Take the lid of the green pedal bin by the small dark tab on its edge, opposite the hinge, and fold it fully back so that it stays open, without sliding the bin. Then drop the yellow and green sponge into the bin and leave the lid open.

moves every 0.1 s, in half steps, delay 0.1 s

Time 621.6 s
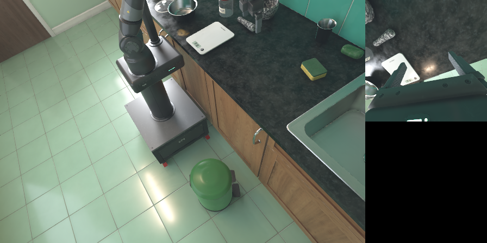C557 R543673473506600508531505405110e447587494

hold
R499500498
R499502492499500498500
R498506479499500496500
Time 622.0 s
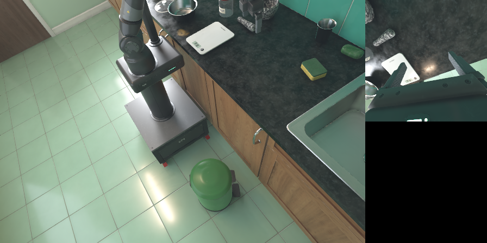C557 R543673473506600508531505405110e447587494

R497508465500502494500
R493512449499502492500
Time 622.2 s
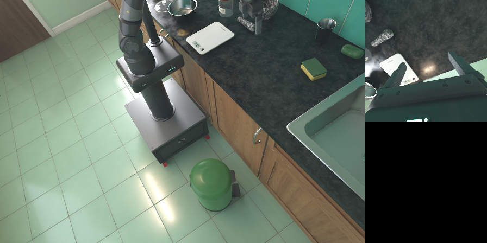C557 R543674470508599507531504405110e446587494

R490516435498502490500e487494473
R487520423495502487500e484492465
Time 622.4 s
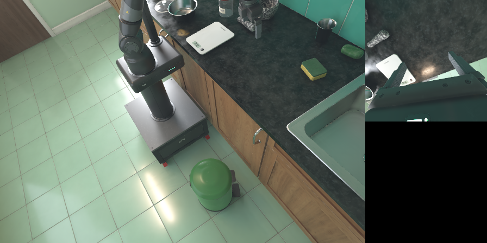C557 R542675465511599507531503405110e446587493

R482522410492504486500e479492463
R475524403492504484500e475490465
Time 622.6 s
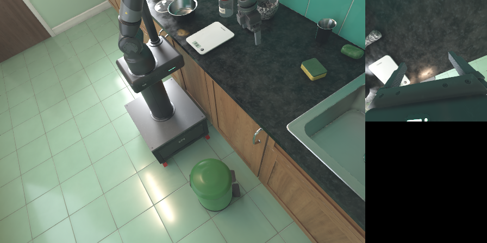C557 R541678457515599505530500405110e444586489

R467524393489504483500e473490463
R458524388486504482500e467490466
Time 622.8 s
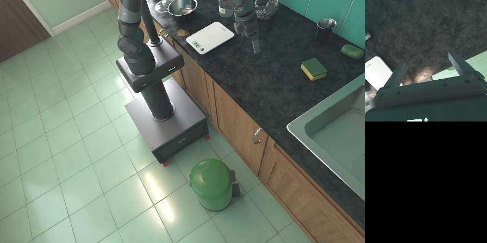C557 R539680447521598502529496404110e442585485

R448524385484504481500e463488467
R439524382482504481500e462490468
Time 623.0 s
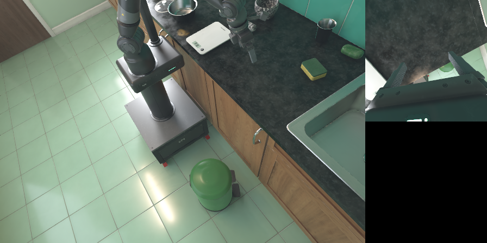C557 R534683435527596497527489404110e439584482

R429520380478504483500e458490469
R422518382475506486500e457490472
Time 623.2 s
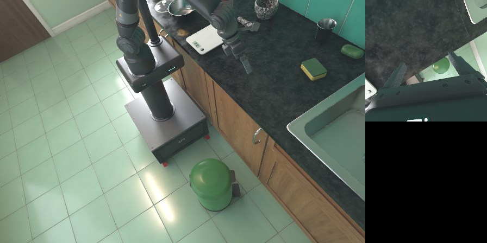C557 R528685423534594491525482405110e435583478

R413516388473506487500e454490477
R407516395472506489500e454490481
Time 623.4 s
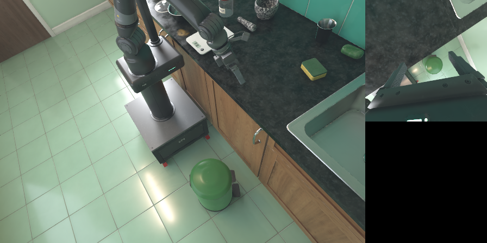C557 R520687412538591482522472406110e431582475

R401512401471508492500e454490488
R397510412470508495500e456492492
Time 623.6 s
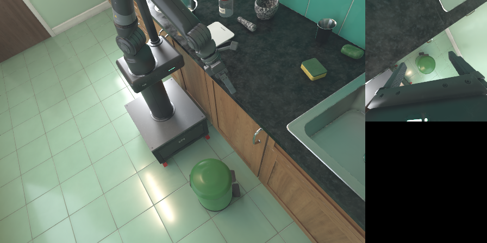C557 R511689401541587473519463409110e426581473

R394506421468508495500
R395504429470508499500
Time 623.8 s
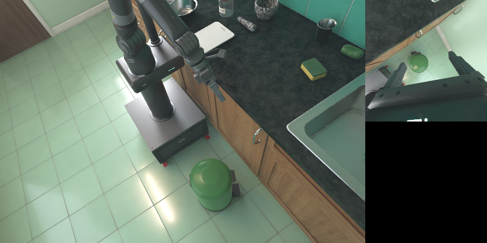C557 R500689392542583463516453413110e422580472

R397500439470508501500
R400500449474506504500
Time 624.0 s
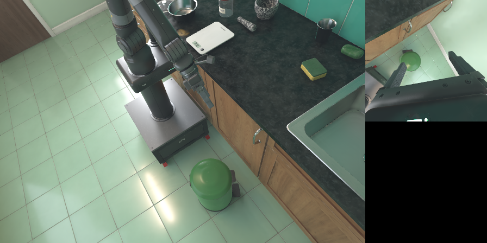C557 R490690385541578453513444418110e418579473

R405500460475506503500
R414498467476506505500
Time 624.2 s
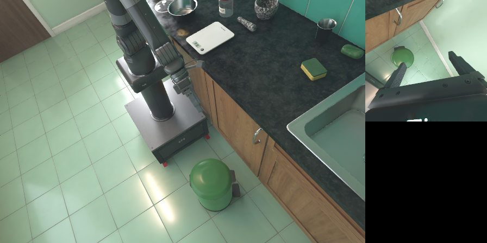C557 R480690381539574445512437424110e414579473

R423498474479506506500
R434496481483506507500
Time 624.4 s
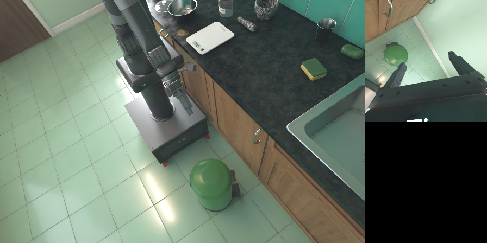C557 R472689377537569438512431429110e411578474

R445498485487506505500
R458498491489504504500
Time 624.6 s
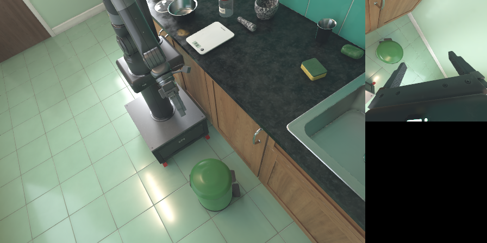C557 R466689376535567434512427432110e410578475

R472500494493502503500
R483498496496502501500
